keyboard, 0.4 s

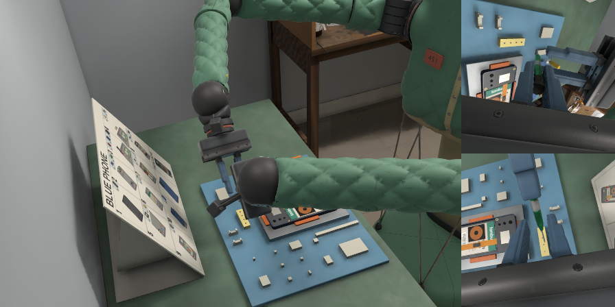R -58 705 821, 22 71 -67, -95 0 -31, 24. L -45 688 776, -22 71 67, -22 -71 67, 12. Camera 829, -6 60 80, 99 10 0

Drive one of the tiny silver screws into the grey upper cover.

R> a10 r27 w63 L> r1 q1 x12
